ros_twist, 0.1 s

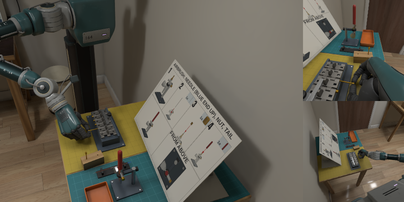R 515 -201 29, 17 56 -81, 96 -28 0, 0, tips 17 35 106, 19 53 108, 7 43 70, -10 41 62, -21 40 56. Camera 1161 -407 703, -64 47 -61, 55 83 7

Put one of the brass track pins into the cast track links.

twist: {linear: {x: 0.006, y: 0.040, z: -0.003}, angular: {x: 0.00, y: 0.00, z: 0.00}}
gripper: {position: 0.000}
thumb: {thumb_x: 0.000, thumb_y: 0.000, thumb_z: 0.000}
index: {index_x: 0.000, index_y: 0.000, index_z: 0.000}
middle: {middle_x: 0.000, middle_y: 0.000, middle_z: 0.000}
ring: {ring_x: 0.000, ring_y: 0.000, ring_z: 0.000}
little: {little_x: 0.000, little_y: 0.000, little_z: 0.000}
